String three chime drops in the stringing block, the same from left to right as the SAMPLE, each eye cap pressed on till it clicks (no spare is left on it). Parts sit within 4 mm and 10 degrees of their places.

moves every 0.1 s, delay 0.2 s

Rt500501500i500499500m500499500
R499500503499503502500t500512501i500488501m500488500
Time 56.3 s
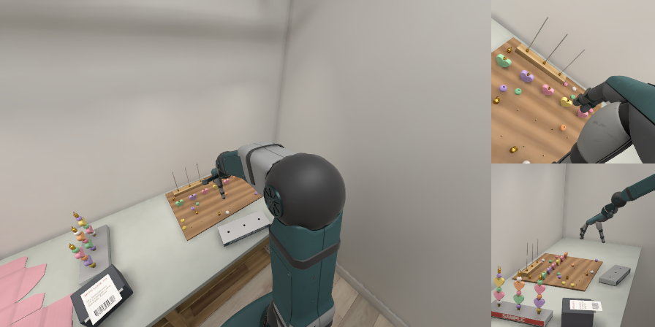C535 R469627385501600500458500591096t515488623i521606624m504606625e518536288

R496501508498506504500t500511501i500486501
R494503513497510507500t500514501i500487500m500488500
R492504517497514510500t500513500i500488500m500488500
R491503519497516512500t500512500i500488500m500488500
R490504520497516512500t500512500i500488500m500488500
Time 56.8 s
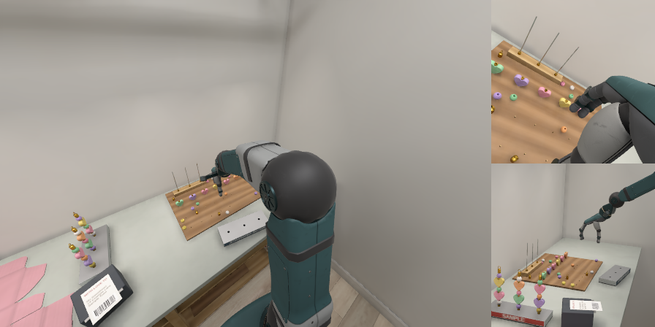C535 R468628388495600498465500594077t515500624i521591625m504594625e516537290

R490504520498516512500t500511500i500488500m500488500
R490505521499515513500t500510500i500488500m500488500
R489505521500515513500t500509500i500488500m500488500
R489505521500515514500t500510500i500495500m500489500
R488505522501514515500t500509500i500496500m500494500
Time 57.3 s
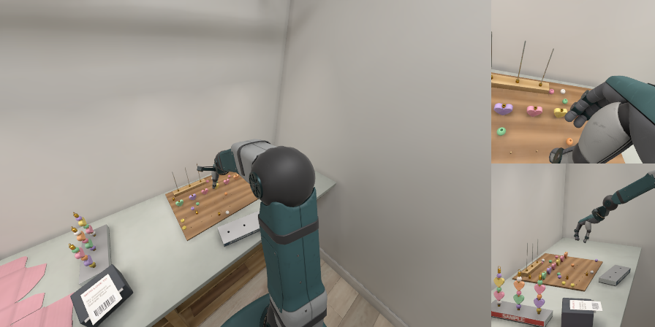C535 R461630399471596498495500600037t515520625i521570625m504573625e513540298

R488505523502514515500t500504500m500497500
R487506524503513515500m500499500
R487506524503512516500t500504499i500496499m500497499
R486507525504511516500t500501500i500499500m500499500
R486507526505510517500
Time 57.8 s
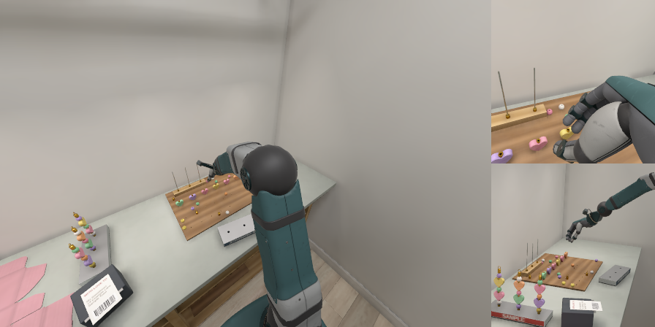C535 R453632411448585510519500598021t515528625i521565625m504565626e509544307

R485508527506510517500m500501500
R485507527507509518500i500501500
R484508528507508518500
R484508529507507518500
R483509530508506518500
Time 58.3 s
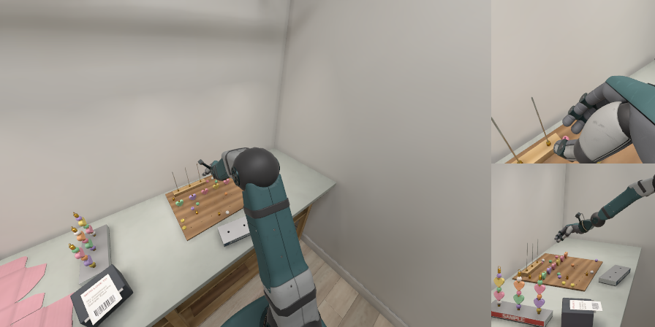C535 R445635425428564527536500593020t515529625i521564625m504564625e504551317

R483509530509505518500
R482509531509504518500
R482509531509503518500
R482509532510502518500
R482510532510502519500
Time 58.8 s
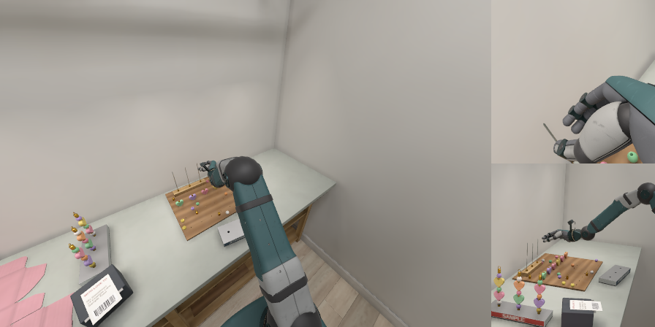C535 R436638440417538540543500590020t515529625i521564625m504564625e497565331

R482510533509501519500
R482510533509500518500
R485508529509500516500
R489507525507500514500t500503499
R494505517505500509500t500505499
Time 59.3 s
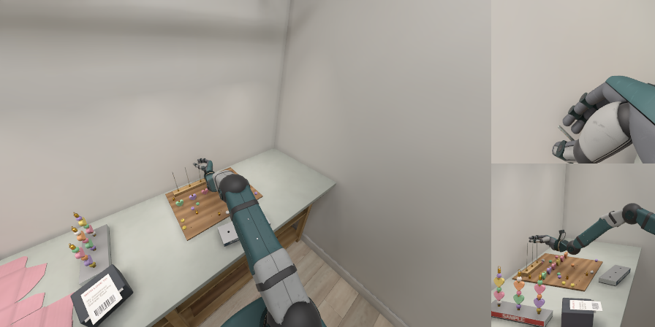C535 R425641458411500545545500589023t515526625i521564625m504564625e490589344

hold
R499501502501500501500
Rt499504500
hold
Rm500502501
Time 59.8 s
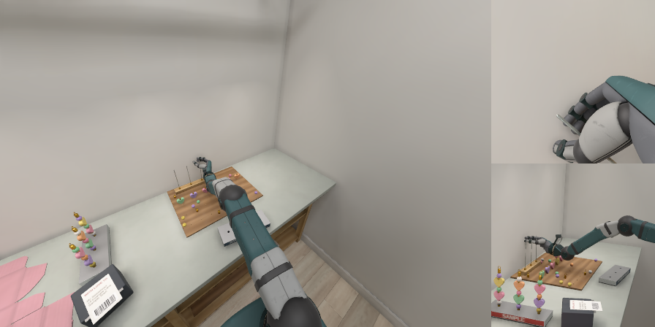C535 R422642463411488545545500589020t516528624i521564625m504563625e488604347

hold
R499500504499500502500t499503499
R500500509497500506500m500503501
R502500515494500511500m500504502
R503500520492499515500m500507503
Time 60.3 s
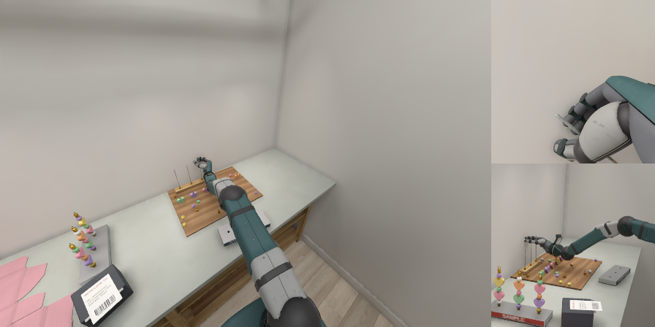C535 R423642464412486545545502589017t515530624i521562625m504561624e488605348

R503499524492499517500i500507502m499512505
R503499527492500518500i501512504m499518507
R503498531491500518500i501517505m499522509
R501498531492500516500t500501500i502523507m499529512
R499505504500500499500t501505500m498539516 B500500500
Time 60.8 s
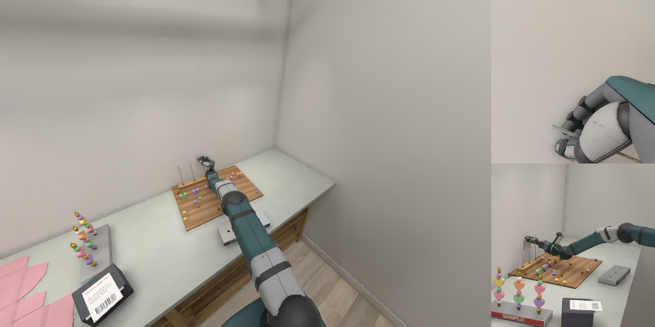C534 R427642473418469548541527587000t514530624i520547619m505541615e489614351

R494505497t503510499i502532511m498543517
Rt503510499i503533509m498547515
Rt502506500i502530507m498541511
Rt502504500i502530506m498541509
R490505509t501502500i502531505m498542508
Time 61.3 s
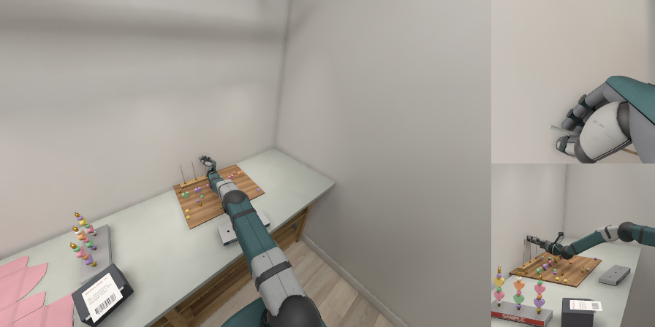C534 R429642472419468549540530587004t515534624i521555623m505552621e490613351

R490505510t501501500i502532504m498543508
R491505509t501500500i502532503
R491505509t501499500i502532503m498542507
R491505509t500498500i502532503
R492505509t500497500i502531503m498540507
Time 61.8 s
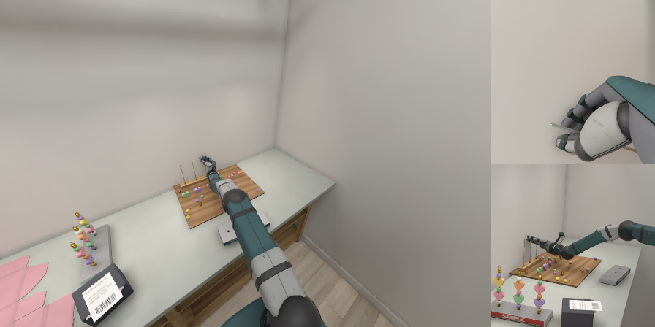C534 R429642471419468549540529587008t516535624i521559625m504557623e489611351

R493505509t499497500
R493505509i502530502
R493505509
hold
R494506513498500502500t500497500i502530500m498539504
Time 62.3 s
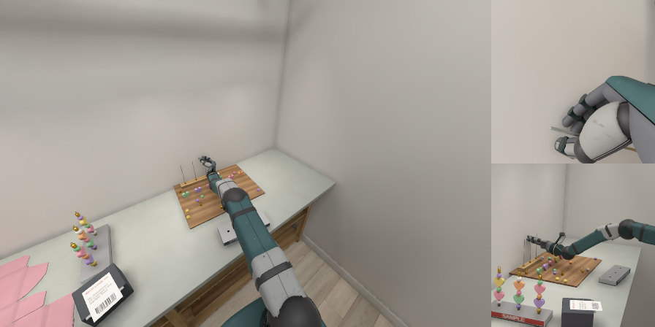C534 R429641470419468548540529587015t515532624i521563626m504562625e489609351

R496507518496500506500
R497509525494500511500
R499510531492500515500
R498507506499500500500i502533502
Rt500501500i502537504
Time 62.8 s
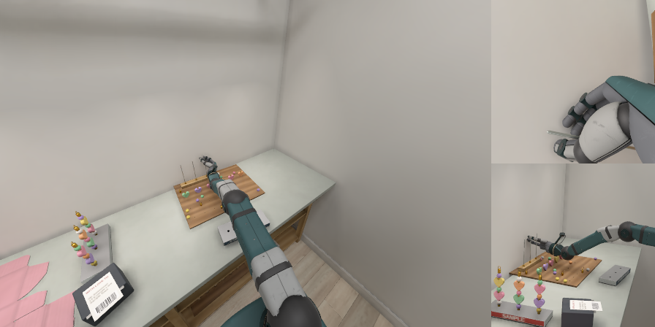C534 R430642472421463550537536586015t515529624i521561624m504558622e489612352

Ri502531501
Ri501525500
Rt500501500i501522500m499532503
R491503511i501521501m499531504
R491505514499499504500i501520501m499530504
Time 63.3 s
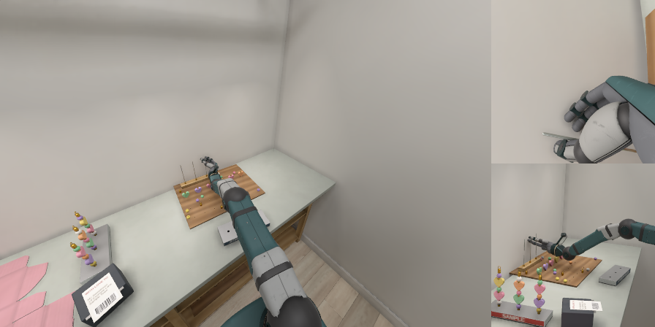C534 R432643471422463550537537585026t515529624i521572626m504568626e490609351

R492506520496499509500i501518501m499530504
R493508527494499513500i501519501m499530504
R498506505499500500500m499533505
R497504501t503507499m499538507
Rt503506499i501522501m499534504
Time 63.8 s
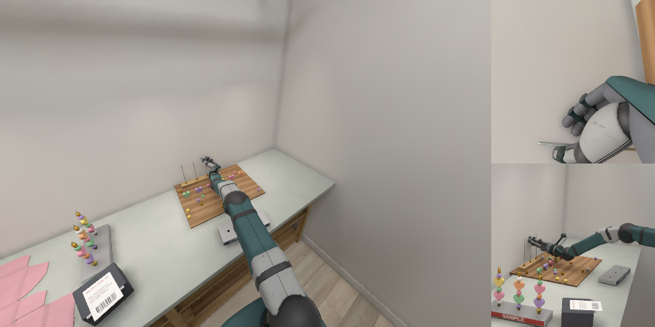C534 R433644475426457553532546583022t513523625i521561625m504559623e490614353

Rt502505499i501516500m499528503
Ri500513500m499526503
R492502508500499501500t501502500i500505500m500514503
R493504511499499504500t501503500i500492499m500501500
R494506516497499508500t501507498i499487497m500496498
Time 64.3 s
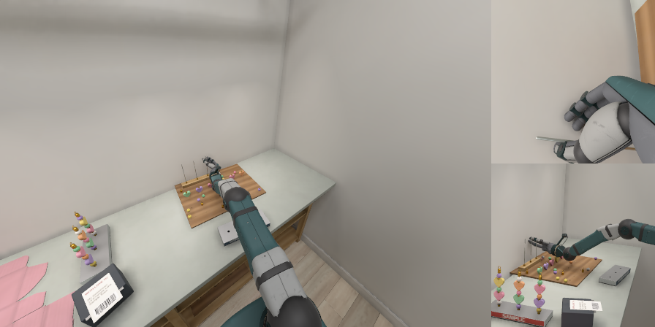C535 R434644471424461552535543583028t515528624i521573627m504570627e491609351

R495507521494499513500t502515496i499486496m500496498
R496508523493499516500t503517496i499492498
R496508524493499517500
R496506521494499514500t503509498i500503502m499516509e504571492
R495503514496499508500t501495502i501520507m499526515e502556492
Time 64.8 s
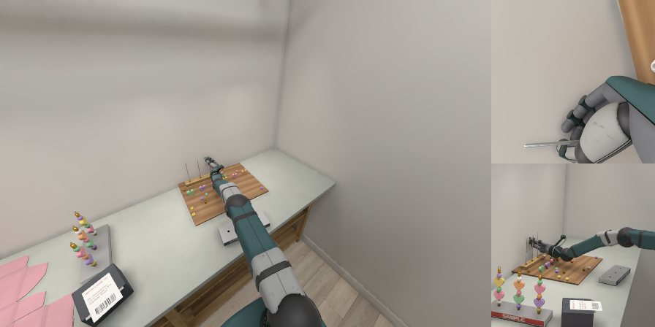C535 R436647479433452556526556579000t513533623i520550620m505544614e492620352

R498506506499500500500t501497502i502525508m499524514
Ri502530509m499529516
Ri502532509m499532516
Ri503534508m499535516
Rt502503500i503537508m499539516
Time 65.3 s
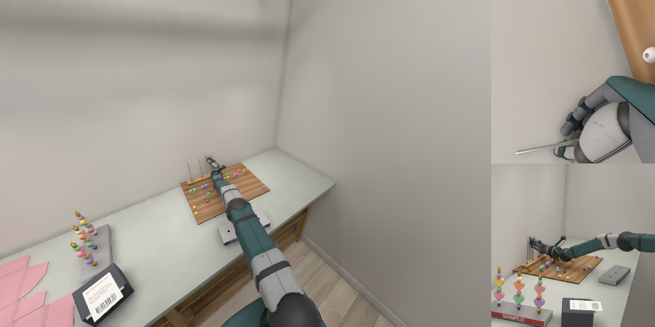C534 R438648480436450558522561576001t514527625i520547619m505540613e492625352

R495505507t502504500i503539507m499543515
R495505507t503505500i503541507m498546514
R495505508i503542506m498548513
R495506508i503543505m498548511
R495506509t503504499i503544503m498548509
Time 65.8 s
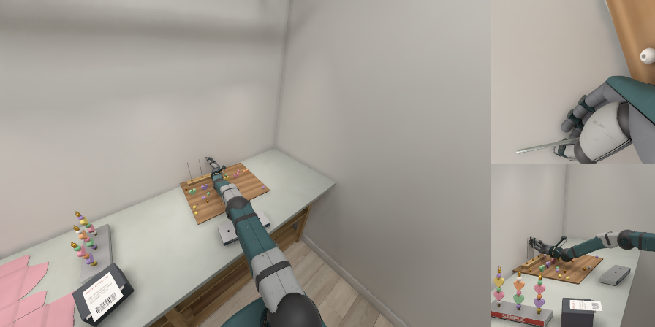C534 R438648480436450558522561576007t514529625i521554622m505548620e492623353

R494506509i503543502m498548507
R494506510
R494506510
R494506510i503538501
Rt501499499i503538500m498543505
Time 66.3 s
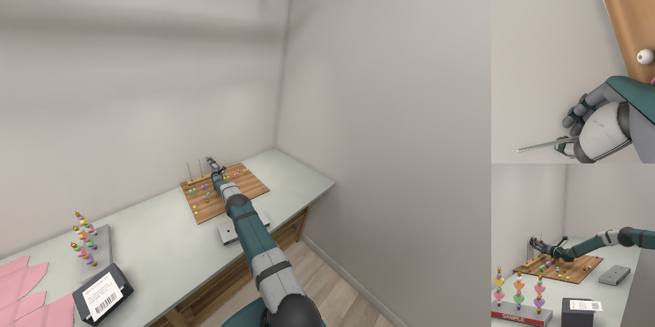C534 R438647478436450558522560577012t516532624i521561625m504557623e492619353

R494508514498500502500m498542505
R494511519496500507500t500498500
R494514525495500509500t500498500
R494514523495500508500t500499501
R497510509499500500500t501500500m498547507
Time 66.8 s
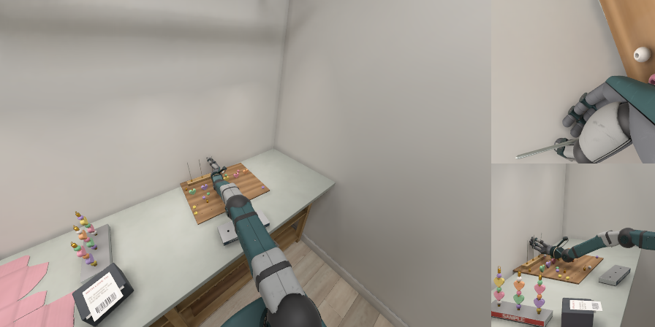C534 R438648480439447559518564575014t515529624i521561624m504556622e491621354

Ri503539501
R493514511t502501500m500542505
Ri502534500m500541505
Rt502503500
R492510512t502502500i500519502m499523506
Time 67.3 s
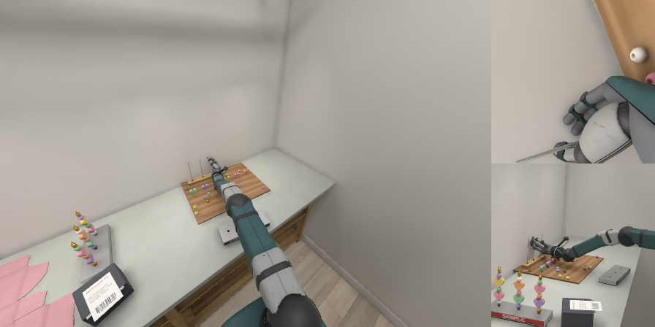C534 R440648479440448560518565574022t514526624i522566625m504561623e492619353

R492513516498500504500t501506499i499504501m500508503
R492515521496499508500t502511498i499498500m500503502
R492514519497499509500t504517496i499497500m500505502e503581490
R498508506499500500500i500504502m499512506
Rt503508499i500509504m499514508
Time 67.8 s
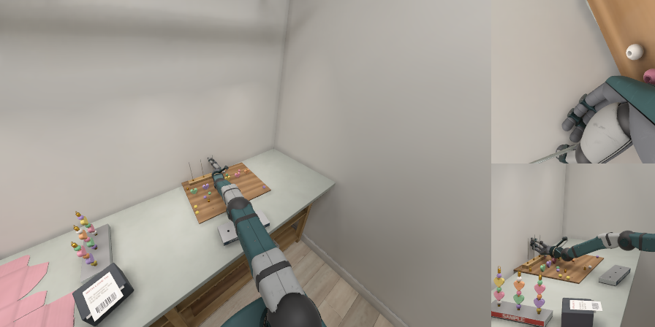C534 R440650482442450564516571569006t512529624i520554621m505546617e493624353

Rt502498501i501511504m499512506
R495503503t501492502i501513504m499518507
Rt501492502i501514504m499519508
Rt502495502i501515505m499521509
R495507508501500505500i501516505m500523509
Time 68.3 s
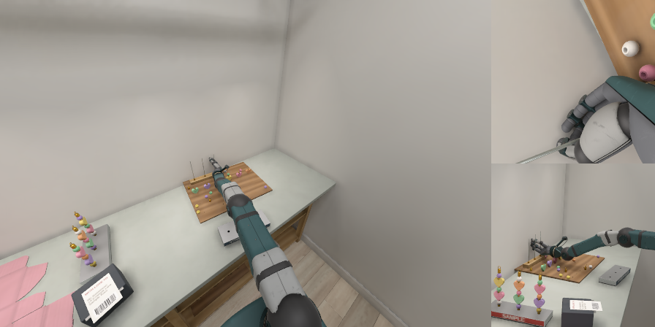C535 R441651481442452565516572568004t514531623i520553621m505547617e493620352

R496510513499500509500i501517505m500524509
R497511515499500510500t501501500i502520506m500527510
R498506505500500499500t502504500i502522507m499530512 B500500500
R497508506500500500500t503506500i502526508m499533514
Rt503507499i502529508m498536514
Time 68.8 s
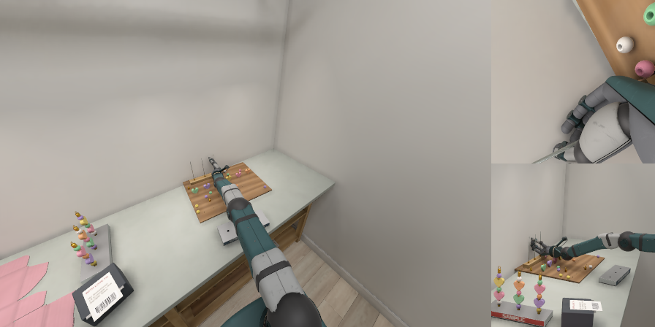C534 R441651483445451568512575565007t514525625i520550620m505544615e492625353

Rt503507499i502531507m498539512
R496508510t503506499i503533506m497544511
R496508510t503505499i503534506m497547510
R496508509t503505499i503535505m497549509
R495508509i503536505m497548509
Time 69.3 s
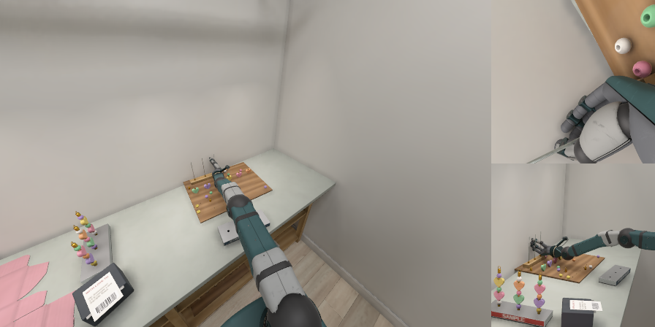C534 R442651482445451568512576564006t515531624i521553623m505550621e493621354

R495508509i503536503
R495508509i503536503m498545508
Rt502502500i503536502
R494507509
R494507509t502501500i503534502
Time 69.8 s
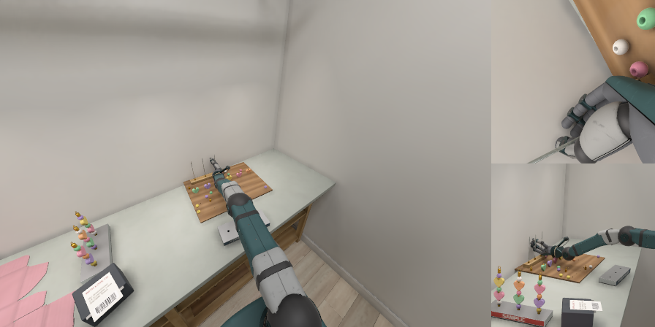C534 R442651481445451568512575565010t515533624i521560625m504557623e493618353

R494507508i502533501m499541506
Rt502500500m499540506
R494508509499500500500t502497500i502533500m499540505
R493511514497500504500t501497501
R493515519495500509500t501497501
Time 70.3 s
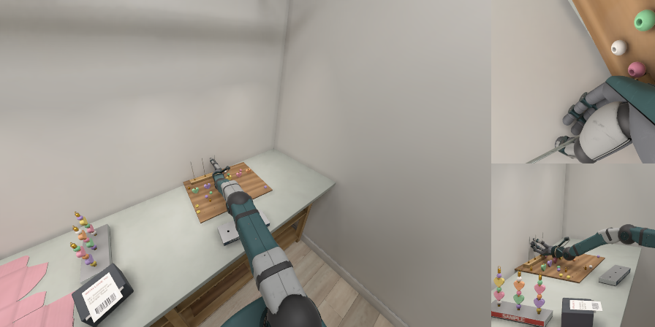C534 R442651480445450568512575565016t516533624i522566626m504562624e493616353

R498506505499500500500t501498500i501530501m500539505
R498507504501500498500
Ri501525501
R494506510i501519500m500530503
Ri500517500m500528503
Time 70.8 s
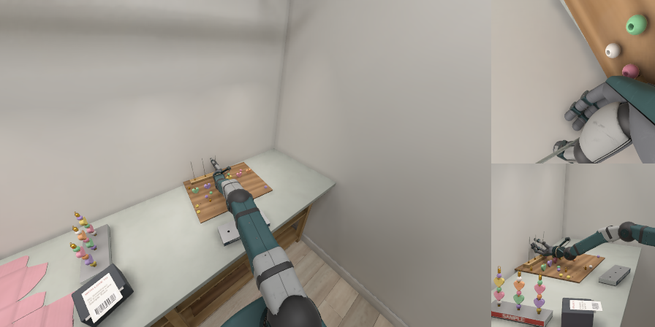C534 R444651479447451569510578562029t515528624i522574627m504570626e493613353

Rt502499501i500512501m500526503
R493508513500500503500t501502500i500496499m500505501
R493512517498500508500t501508498i500488497m500498499
R493516521498501512500t502516496i500484496m500495498
R493520522498501515500t506520494i499486496m500496500
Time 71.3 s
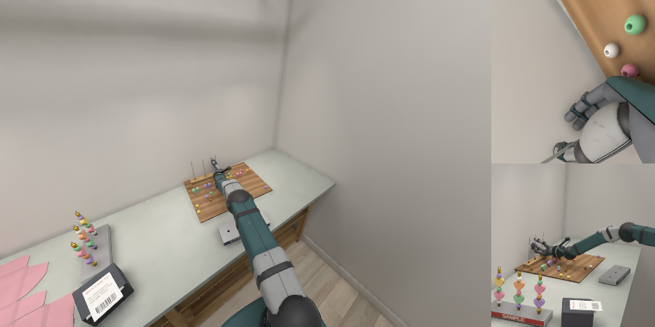C534 R444652480448453571509580560028t513526625i521571626m504569625e493614353

R499507506499500500500t510522494i499490497 B500500500
R498508502501499498500t511517496i500497499
Rt507502501i500506502m500513507
R494506501t504487504i501514504m500513505
Rt504485505i501514504m500513505
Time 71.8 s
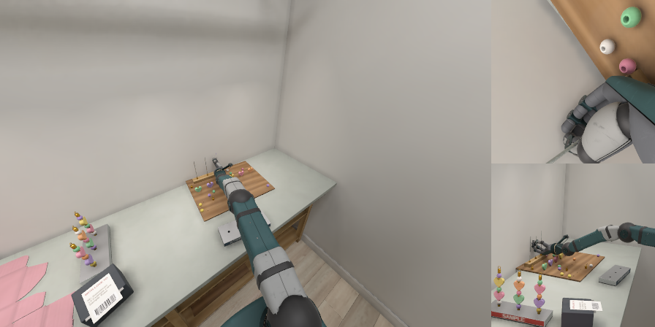C535 R447652483450458576508585552000t510542620i520552621m504554620e495614352

Rt506487503m500515505
R494509505501500505500t506495502i501508503m500512506
R494513509499501509500t506499501i501509503m500513506
R494518514496502513500t505502501i501510503m499514507
R493521517496502516500i501512503m499516507
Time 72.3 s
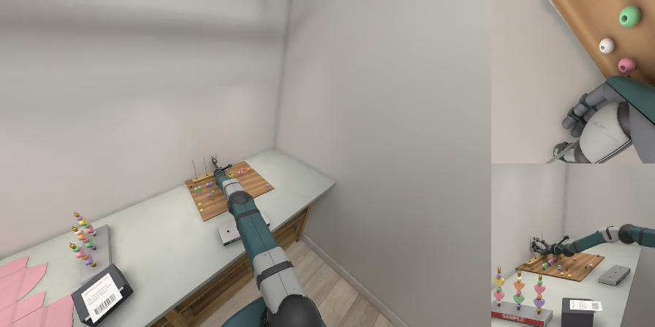C535 R445652483451456575506584554018t513525625i521559623m505557621e493616353

R496508505500500499500t508505500i501515504m499519508 B500500500
R497507504502500500500t510507500i501518505m499522509 B500500500
Rt511508499i500520506m499525510 B500500500
R495507504502500501500t511509499i500522505m498528510
R496507504t512509499i501524506m498530511
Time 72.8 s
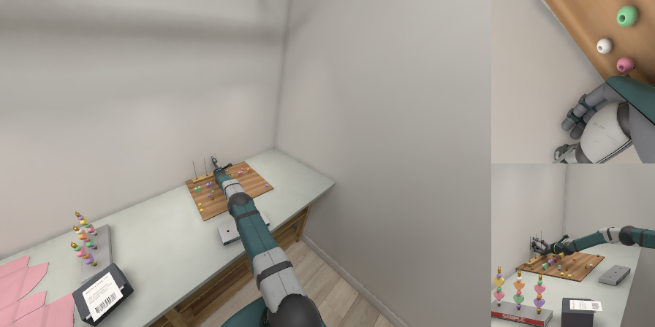C534 R445653485452459578506587550015t511524625i521555622m505553620e493618354

R497507505t511508499i501524505m498532510
R496507506t509507499i501525504m498533509
R496507507i501524503m498534508
R497507506i501525503m498534508
R498507506i501524502m498535507
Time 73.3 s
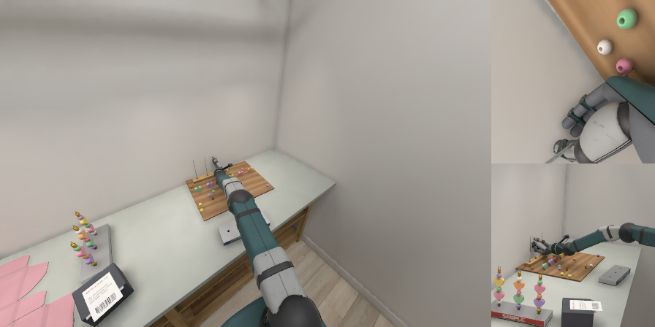C534 R446652483451458576508585552015t515529624i521560625m504558623e494614353

R497508507
R497508507i502520501m498533504
R497508507t507503499m499533504
R497508506t507502500i502516501
R497508506t506501500i501513501
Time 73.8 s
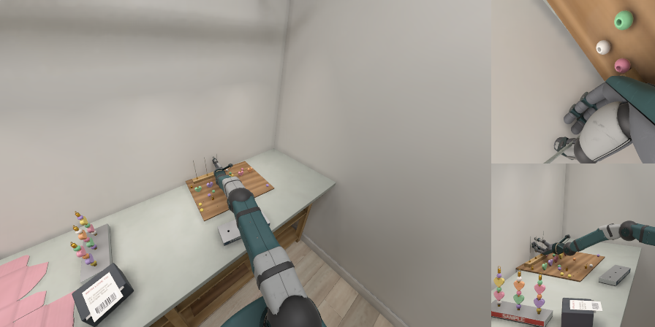C534 R446651482452457576506585552020t516532624i521570626m504565626e494612353

R496510508498500504500i501510501
R495515512497501508500t503501500i500504500m500516503
R495520517494502513500t501504499i500494499m500501500
R494525521494502514500t503509498i500490498m500497499
R498507504501499498500t508512498i500491498m500497499
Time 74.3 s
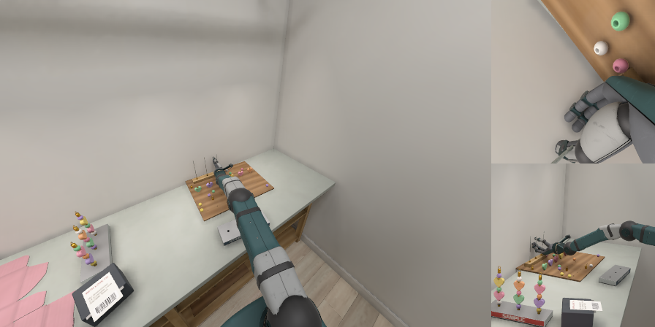C534 R447651484454458578503587549025t511529624i521571626m504567625e494612354

R498508504501500499500
hold
R496506502501501507500
R494507502
R495507502t510505500m500502502
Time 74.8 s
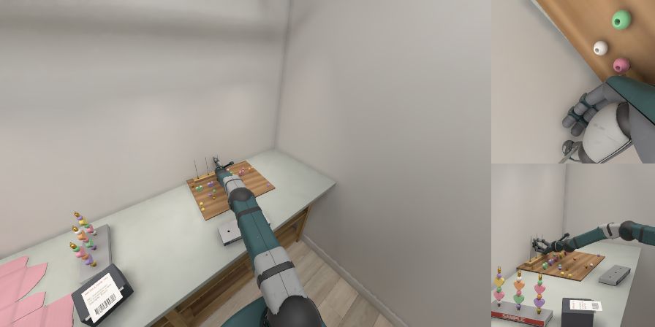C535 R449652485454463581506589544010t506534622i521561624m504559622e496612353

R495507500502500504500t509503501i500501501m500503502
R495507499502500503500t509498502i500503501m500504502
R495507498502499502500t508495502i500504501m500505502
R494508497502499501500t509496502i500503501m500506503
R494508496502499500500t510497501m499507503
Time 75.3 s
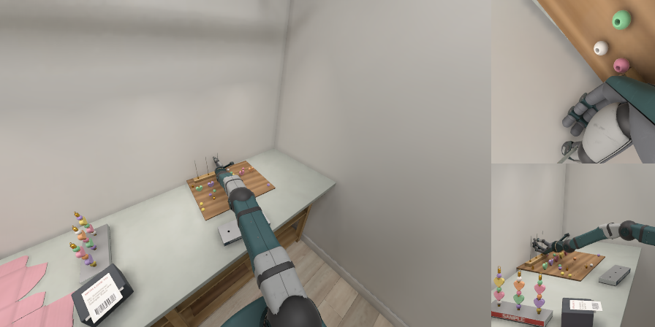C535 R449652484454462580506589545014t506532623i521562625m505559623e496612352

R494507496502499499500t511499501m499507502
R493506496503498498500t510501501m499507502
R493504496503498497500t510502501
R494503496504498496500t509503500m499506502
R495502497505498494500t507503500
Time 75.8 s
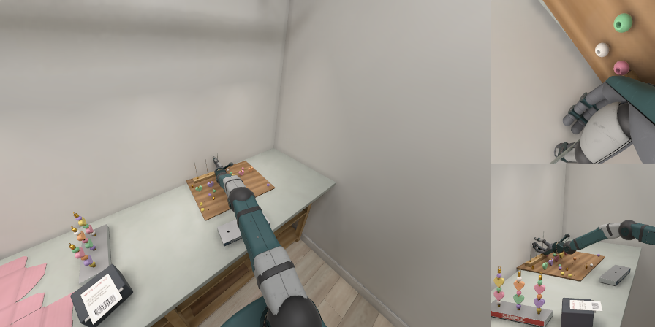C535 R448652482450461578509586550023t514526625i521565625m504564625e495611352

R495501497505498493500
R496499498505498493500t501503500
R497497498505498493500
R497497498506498493500t496494500i500505500m500509501
R497496499506498492500t495493500m500509501
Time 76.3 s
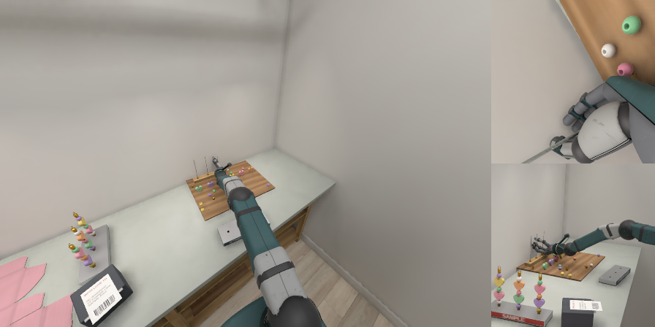C535 R446652481444461573517581557021t521530625i521565625m504566625e495611351

R497496499506498492500m500509501
R498496499506499492500t497498499m500507501
R498497499506499492500
R498496500506499492500
R498496500506499492500
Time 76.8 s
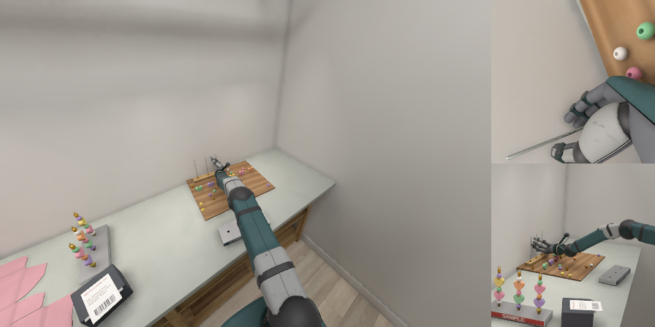C535 R445651479437462568526571565032t516524624i521570626m504573625e495610351

R499495499506499492500m501502502
R499495499506499492500m501501502
R499496499507499492500
R498497500507499492500m500500501
R498496499506499492500m500499500
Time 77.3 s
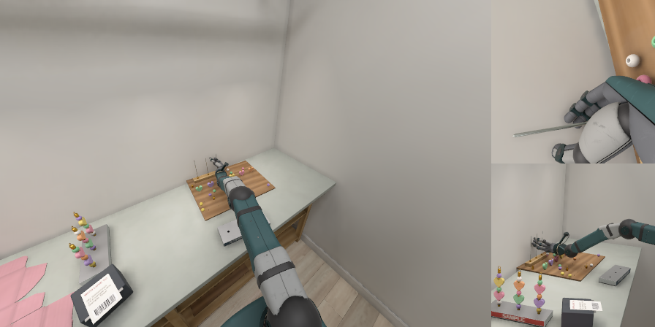C535 R445650478431465563534561572033t515524624i521570626m505574626e495610351

R499495499506500492500
R499496499506500492500m500499500
R500498499506500492500m500498499
R499498499506500492500
R499498499506500492500
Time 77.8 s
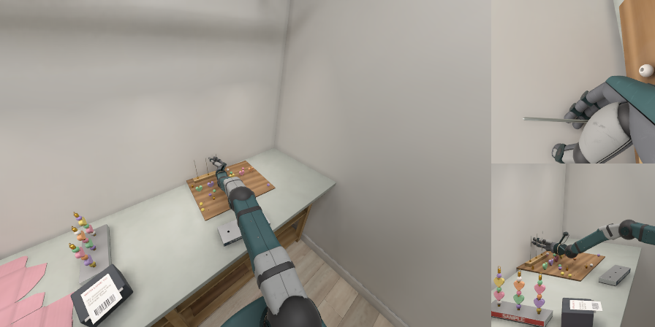C535 R444648478426469559542547578032t515524624i521570626m505572626e496610351

R499498500506500492500
R500498500506500493500
R500498500506500493500
R500499499506500492500
R500498499506501492500
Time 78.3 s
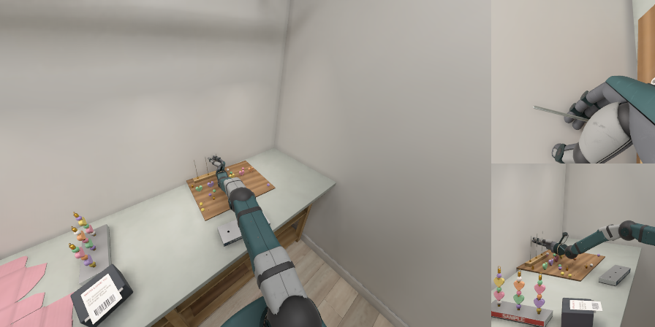C535 R444647477422473556547533582031t515524624i521570626m505571625e496612352

R500498499506501493500
R499498500506501493500
R499498500506501492500
R499497499506501492500
R500498499506501492500
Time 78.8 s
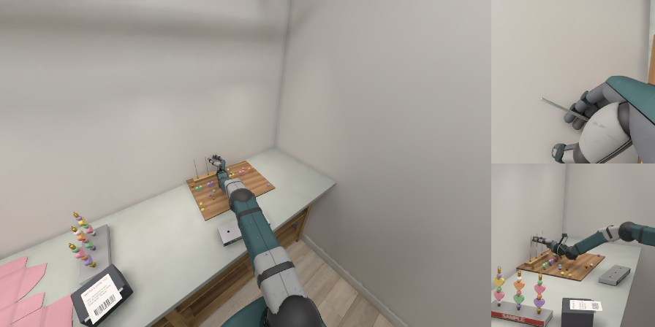C535 R443647477419478554552517584031t515524624i521570626m505571625e496613352

R499498499505501493500
R500498500505501494500
hold
R500500500
R499500500500500500500
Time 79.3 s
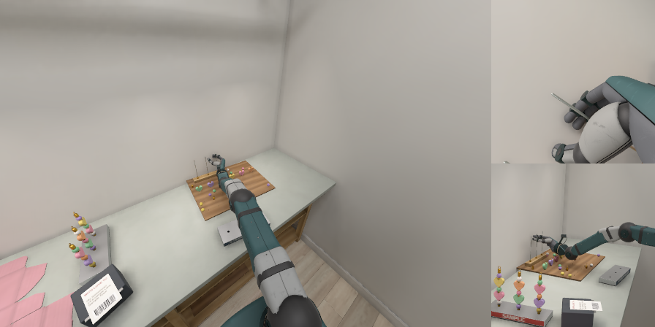C535 R443646477417483554554503584031t515524624i521570626m505571625e496614352

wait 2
R502501499
R508501494500501500500
R516500489
R520498485500502500500
R521499484500502500500
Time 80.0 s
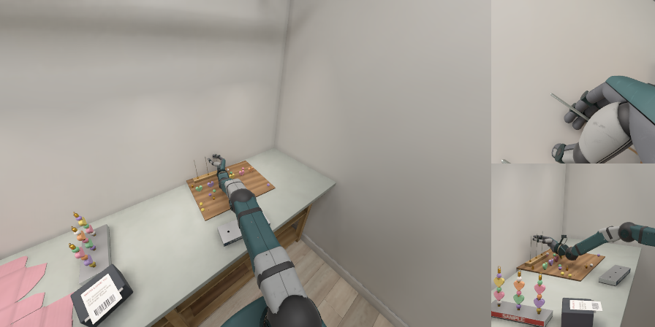C535 R444646476417484554554502584031t515524624i521570626m505571625e497612352

R521499484500502500500
R522500486499502499500t500503501i500495500m499495500
R526500494496503497500
R532502503493505494500t500504500i500494500m500495500
R538503511490506491500t500506500i500494500m500495500
